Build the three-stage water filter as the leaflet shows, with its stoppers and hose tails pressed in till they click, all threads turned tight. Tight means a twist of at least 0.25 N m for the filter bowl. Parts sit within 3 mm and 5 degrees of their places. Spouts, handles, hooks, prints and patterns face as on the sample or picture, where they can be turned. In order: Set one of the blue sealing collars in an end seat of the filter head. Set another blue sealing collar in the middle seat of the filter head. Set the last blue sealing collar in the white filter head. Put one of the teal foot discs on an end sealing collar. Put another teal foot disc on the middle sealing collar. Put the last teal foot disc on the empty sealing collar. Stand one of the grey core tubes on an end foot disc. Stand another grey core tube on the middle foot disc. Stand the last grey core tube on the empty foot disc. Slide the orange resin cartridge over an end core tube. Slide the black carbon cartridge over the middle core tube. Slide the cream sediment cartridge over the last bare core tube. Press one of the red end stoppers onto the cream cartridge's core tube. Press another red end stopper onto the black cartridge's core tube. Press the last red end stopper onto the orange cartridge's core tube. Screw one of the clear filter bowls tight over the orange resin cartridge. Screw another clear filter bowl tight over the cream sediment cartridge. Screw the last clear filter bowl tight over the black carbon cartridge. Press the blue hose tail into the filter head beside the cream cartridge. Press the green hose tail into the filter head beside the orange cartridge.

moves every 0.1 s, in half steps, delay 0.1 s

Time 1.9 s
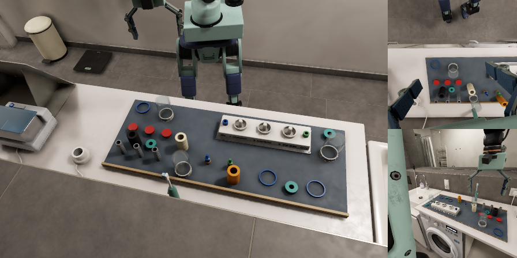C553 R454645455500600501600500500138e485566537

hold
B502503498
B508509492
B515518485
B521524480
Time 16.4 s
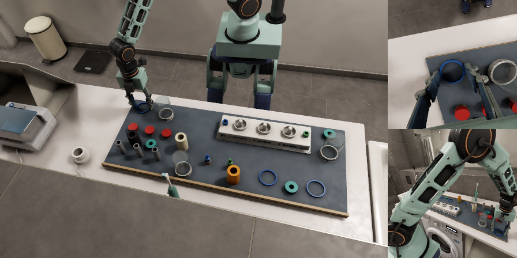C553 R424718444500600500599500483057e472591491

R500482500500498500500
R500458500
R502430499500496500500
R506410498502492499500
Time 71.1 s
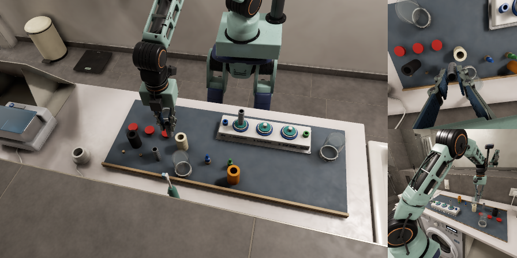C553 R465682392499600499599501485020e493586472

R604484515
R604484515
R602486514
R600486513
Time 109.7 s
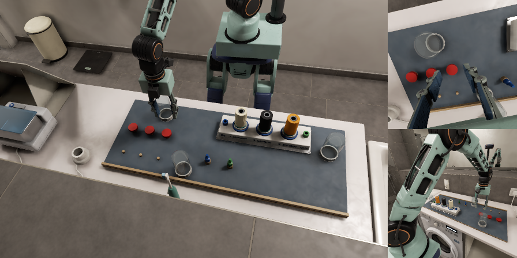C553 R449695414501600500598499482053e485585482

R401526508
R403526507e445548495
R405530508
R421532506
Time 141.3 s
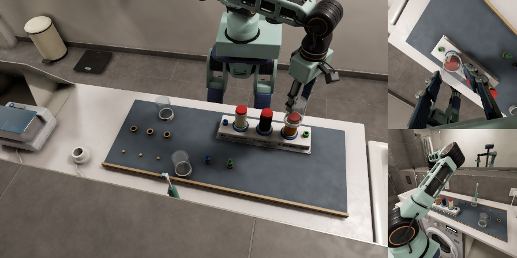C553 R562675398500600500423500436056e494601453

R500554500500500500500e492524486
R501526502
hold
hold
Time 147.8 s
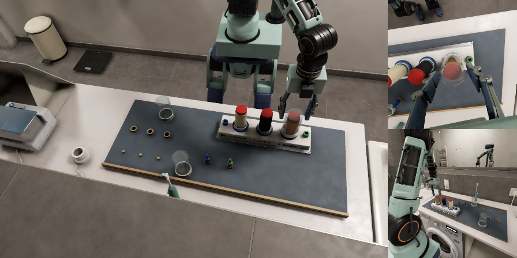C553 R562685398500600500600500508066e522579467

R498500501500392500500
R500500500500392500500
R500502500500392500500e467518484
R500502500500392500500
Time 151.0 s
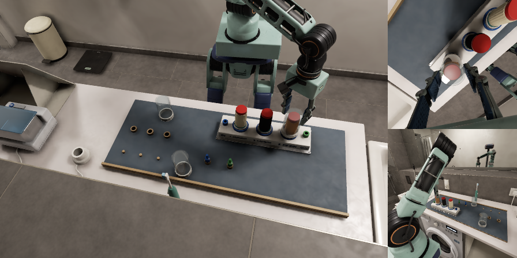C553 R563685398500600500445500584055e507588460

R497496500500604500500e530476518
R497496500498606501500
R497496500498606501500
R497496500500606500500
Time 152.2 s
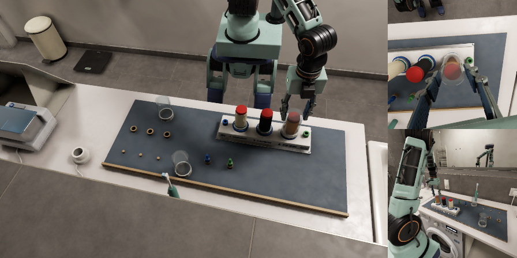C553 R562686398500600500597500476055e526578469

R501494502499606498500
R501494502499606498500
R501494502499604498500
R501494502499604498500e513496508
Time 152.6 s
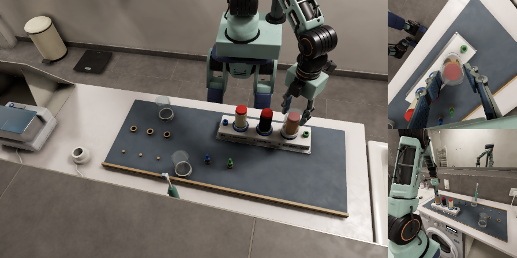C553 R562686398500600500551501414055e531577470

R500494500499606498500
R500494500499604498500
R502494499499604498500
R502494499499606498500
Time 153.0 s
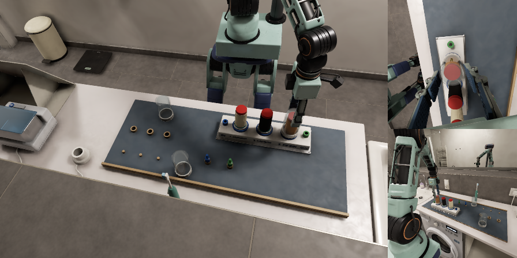C553 R562686398500600501483501401055e534576471

R502492499499602498500
R502492499500586500500
R502492499500562500500
R502492499500536500500
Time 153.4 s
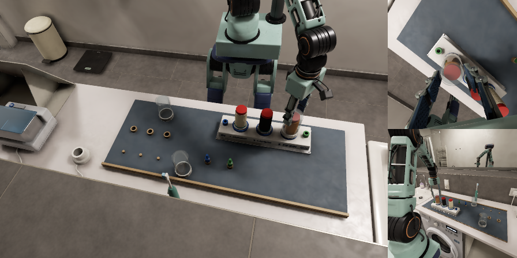C553 R562686398500600501421500438055e538576473

hold
hold
R500492497497498500510
R500492497497494500500
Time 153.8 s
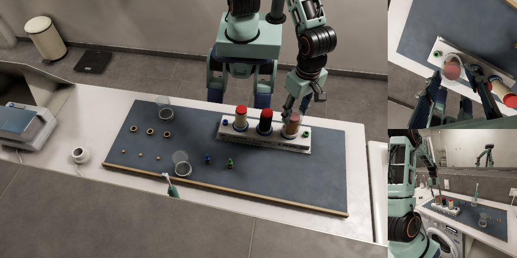C553 R562686398500600501412500452055e539576473

R500494500500472500500
R500502503501446502500
R500504500501420502500e481502494
R498502501500402500500
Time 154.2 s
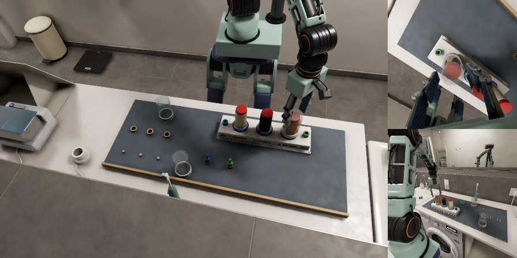C553 R562685398500600500430500429066e537576473

R497500500500396500500
R500500500500394500500
R500500500500396500500
R500500500500398500500
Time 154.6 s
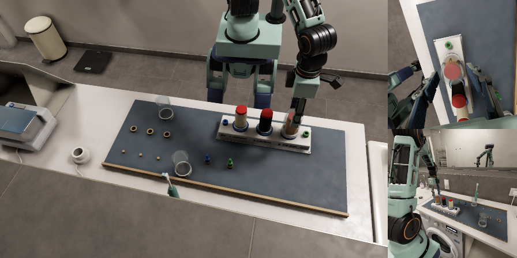C553 R562685398500600500491500400066e533576472

R500500500500394503500
R500502500500396503500e476506490
R500502500500396500500
R498500501502396499500
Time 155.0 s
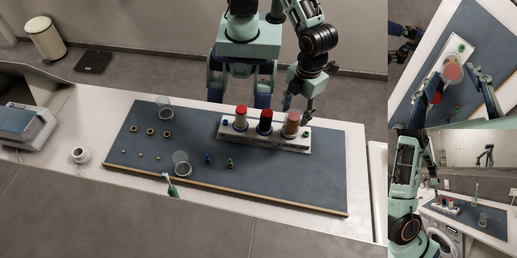C553 R563685398499600500565500424066e529577470

R500500503501396502500
R500500500500396500500
R500500500500396500500
R499500498500396500500e469512487
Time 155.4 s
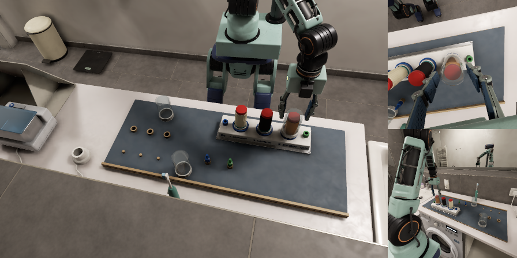C553 R562685398500600500600500503066e523579468

R500500500500396500500
R499500498500396500500
R500500500501396502500
R500500500500394503500e470516485
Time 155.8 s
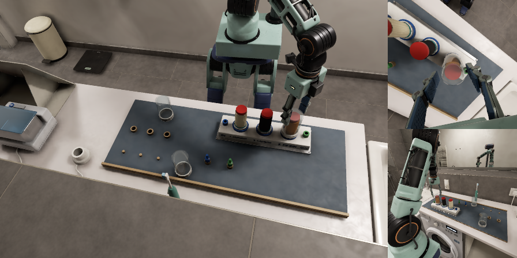C553 R562685398500600500568500574066e517582465

R500502500500396500500
R500500500500396500500
R500500500500398500500
R501500502500394500500
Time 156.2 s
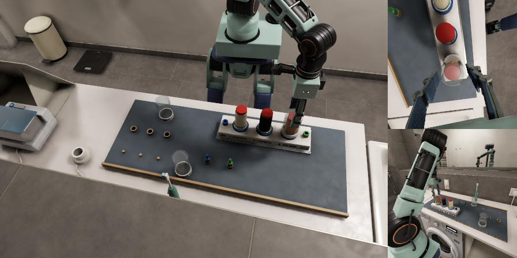C553 R562685398500600500495500600066e510585462

R498502501500394500500e465528481
R500502500500394500500
R500500500500396500500
R500500500500398500500e469532480
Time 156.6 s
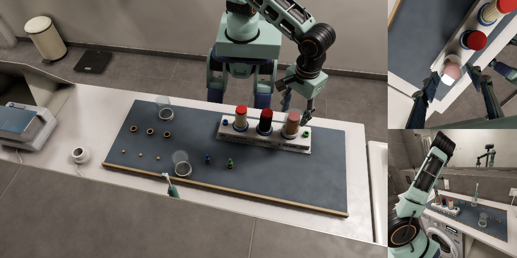C553 R562685398500600500424500565066e502592458

R500500500501398502500
R500502500500396500500
R500502500500394500500
R498500501500400500500e475538481
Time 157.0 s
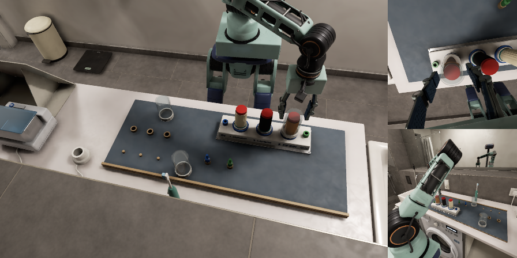C553 R562685398500600500400500492066e497599454

R500500500500416500500
R500502500500436500480
R501500502500466500500
R500500500500488500500
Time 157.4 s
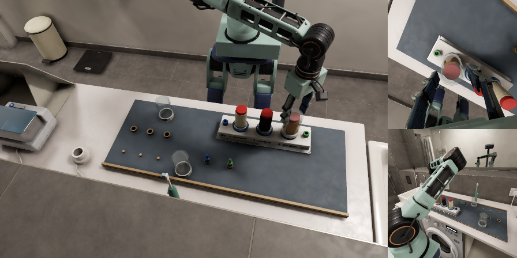C553 R562685398500600500418500442065e494604451

R500500500
R500500500500504500500
R500500500500526500500
R500500500500552500500
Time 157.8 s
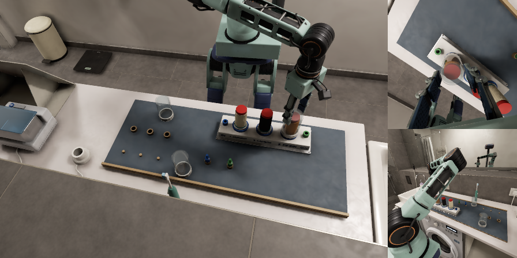C553 R562685398500600500420500441055e494603452

R499500498500578500500e515476511
R499500498500596500500
R499500498500602500500
R499500498500604500500
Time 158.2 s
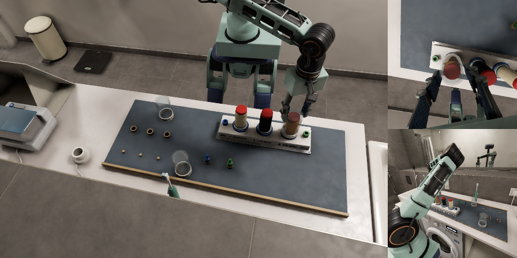C553 R563685398500600500401500488055e497599454

R499500498500604500500e524470517
R497500500500604500500
R497500500500604500500
R497498500500604500500
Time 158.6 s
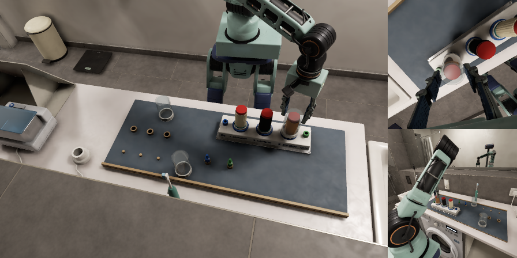C553 R563685398500600500428500570055e504590459

R497498500500604500500
R497498500498602501500e530476518
R497498500500604503500
R496498501500604500500
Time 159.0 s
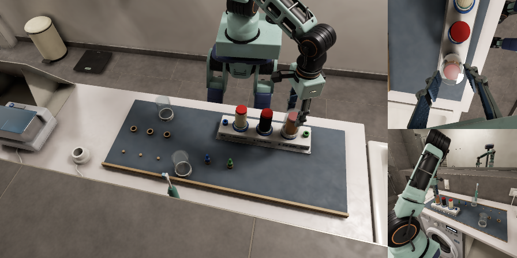C553 R563685398500600500499500600055e511585462

R496498501500604500500
R496498501501602502500
R497498502501604502500
R497496502500604500500e525488512
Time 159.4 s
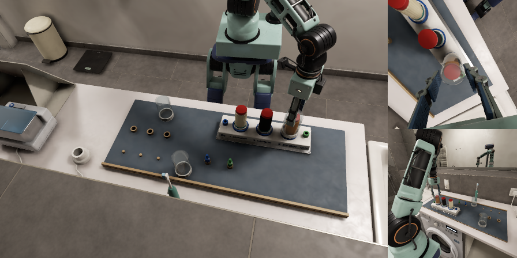C553 R563685398500600500570500572055e519581466

R497496502500606500500
R498496501502602499500
R498496501502604499500
R500496503502604499500
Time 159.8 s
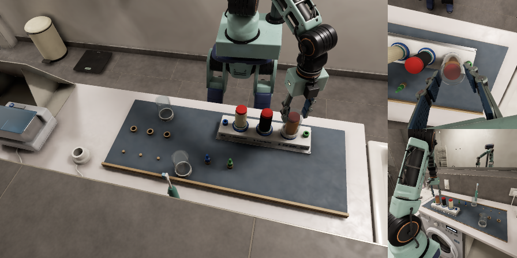C553 R562686398500600500600500501055e524579468

R500496503499604498500
R500496503499602498500
R501496502499602498500
R501496502499604498500e514494510
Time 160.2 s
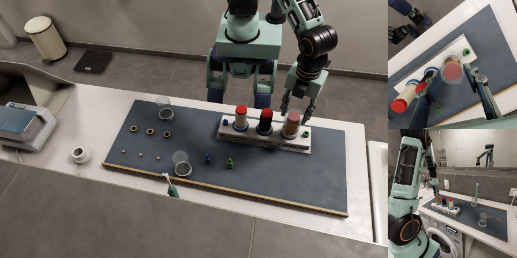C553 R562686398499600500577501437055e529577469

R501496502499602498500
R501494502499602498500
R503494500499604498500
R503494500499604498500
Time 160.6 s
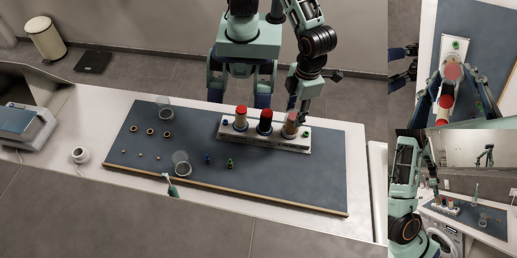C553 R562686398500600501510501401055e532577471

R502494499499602498500
R502494499499598498500
R502494499500582500500
R502494499500564500500
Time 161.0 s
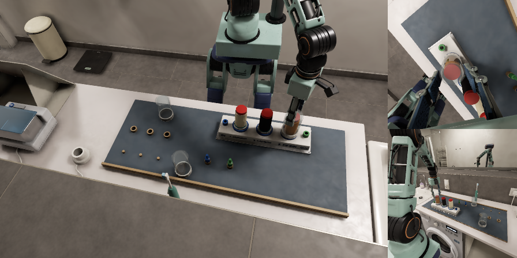C553 R562686398500600500438500422055e537576472

R502494499498538501500
hold
hold
hold
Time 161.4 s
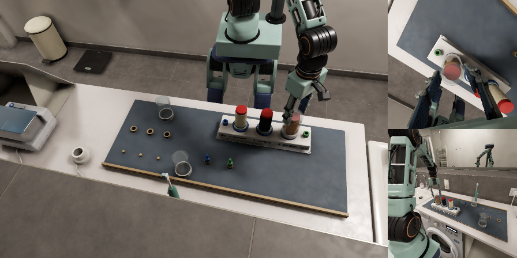C553 R562686398500600500419500442055e538576473

R500494500500506500511
hold
hold
hold
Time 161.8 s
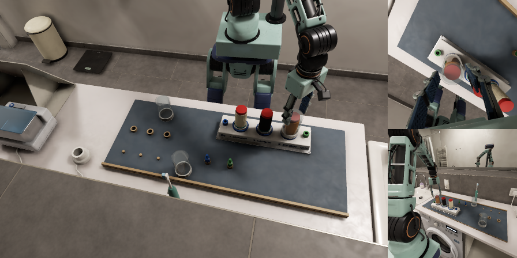C553 R562685398500600500418500443067e538576473

R500492500
R498470501500500500500
R481458497500488500505
R449462487500470500500
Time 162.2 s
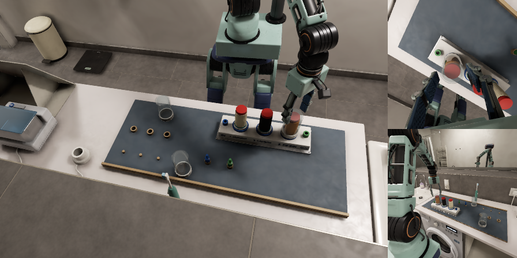C553 R562681398500600500418500443067e537575475

R420478476500454500500
R403492470500440500500e456504487
R395504469500430500500e452510480
R391508466498424501500e452514477
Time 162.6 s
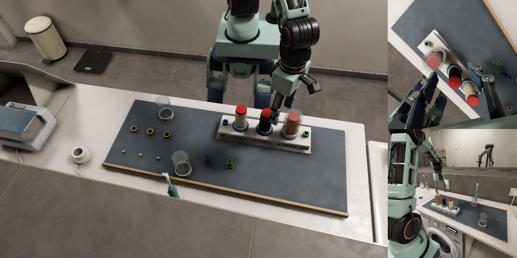C553 R544676393500600500446500416071e529575473

R394512467500418503500
R394510467500414503500
R392512468500412500500
R393512470500410500500
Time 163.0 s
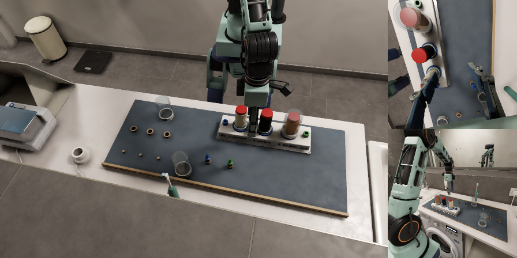C553 R521679385500600500505500400071e518580467

R395512469498412501500
R395510469500414503500
R395510469500416503500
R395512469498420501500e434546475
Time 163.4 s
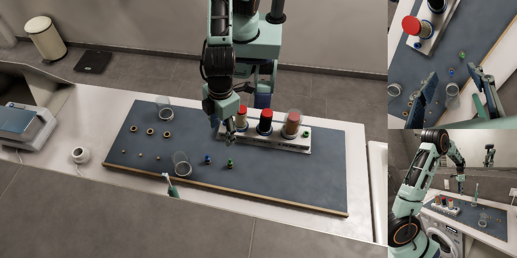C553 R497681379500600500565500424071e505588461

R393514470498426501500e433552474
R393518470498432501500
R416522474498446501500
R437524480500462503500
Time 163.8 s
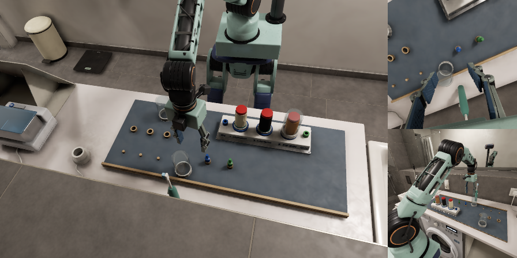C553 R474685372501600500595499468071e492600456

R468518489500480503500
R489508495
hold
R500500500500500500500
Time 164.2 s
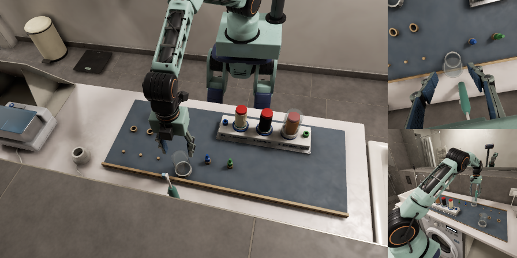C553 R468688370500600500598500481071e490603454

R500500500
hold
R503506500
R503516500
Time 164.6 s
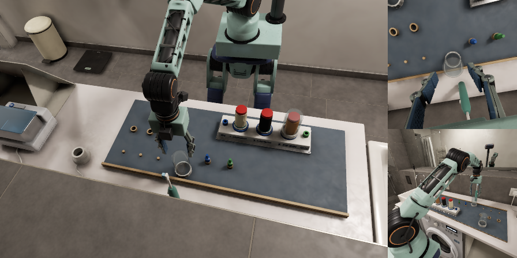C553 R468688370500600500598500481071e490604454

R502528499
R500536497
R500536497
R500532500
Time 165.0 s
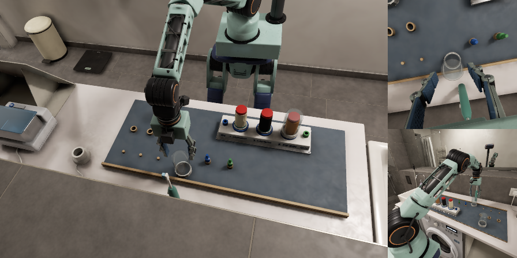C553 R468694370500600500598500481071e489606453

R498522501500500500480
R498510501
R500504500
hold
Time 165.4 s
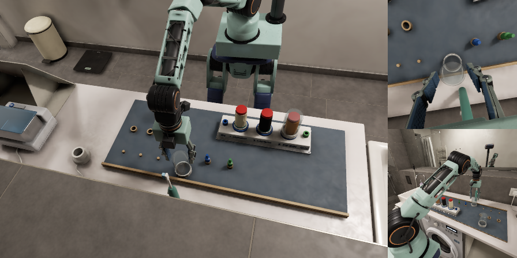C553 R468698370500600500598500481061e489606452

hold
hold
R500502500500500500494
hold
hold
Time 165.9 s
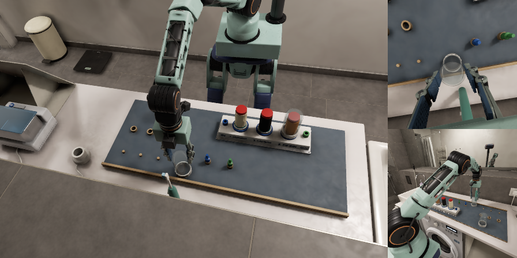C553 R468698370500600500598500481055e489606452

R500480500500490500500
R500456500500474500500
R505426504498444501500
R511410509500416500500
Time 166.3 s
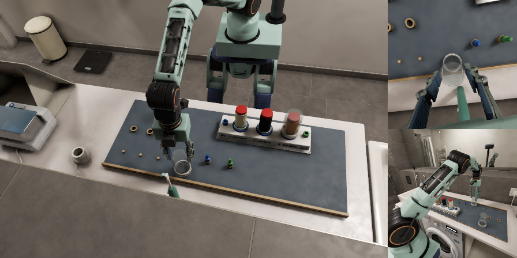C553 R468694370500600500600500490055e489605453

R520412518500404500500
R530424523500400500500e496468532
R539440528501400502500
R545450532501398502500
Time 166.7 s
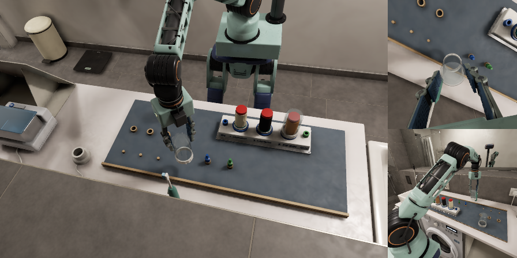C553 R474674374500600499577501564055e489596462

R550464536502400499500
R552472539502400499500
R555478540502400499500e496474539
R555482540503400500500e495478538
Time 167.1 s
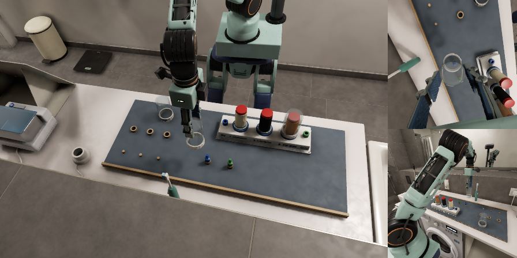C553 R483667381500600499520501598055e490590469

R555486540501400502500e495480538
R556486541502400499500
R557484543502400499500
R560484544502400499500
